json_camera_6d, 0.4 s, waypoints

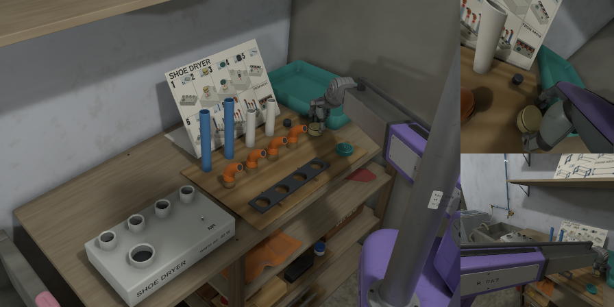R 308 -105 1599, 0 80 59, -23 -58 78, 58, tips 15 11 122, 24 83 123, 6 84 123, -9 31 79, -18 32 71. Base. Camera 918, 0 -80 -60
{"arm": {"position": [0.308, -0.105, 1.599], "rotation": [-0.973, 0.139, -0.187, -0.232, -0.578, 0.782], "gripper": 0.058, "thumb": [0.015, 0.011, 0.122], "index": [0.024, 0.083, 0.123], "middle": [0.006, 0.084, 0.123], "ring": [-0.009, 0.031, 0.079], "little": [-0.018, 0.032, 0.071]}, "base": [0.000, 0.000, 0.000]}

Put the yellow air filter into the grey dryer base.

{"arm": {"position": [0.308, -0.100, 1.603], "rotation": [-0.973, 0.138, -0.186, -0.232, -0.578, 0.782], "gripper": 0.046, "thumb": [0.015, 0.015, 0.122], "index": [0.024, 0.075, 0.123], "middle": [0.006, 0.076, 0.123], "ring": [-0.009, 0.031, 0.078], "little": [-0.018, 0.032, 0.071]}, "base": [0.000, 0.000, -0.001]}
